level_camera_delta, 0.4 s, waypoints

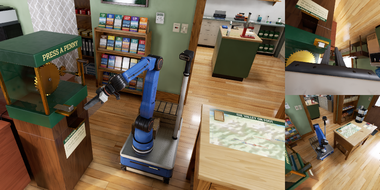R -323 720 1031, -76 64 -7, 8 -1 -100, 18. Camera 852, 3 51 86, 100 -5 0

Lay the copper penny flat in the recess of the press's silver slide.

R350507570500543500497
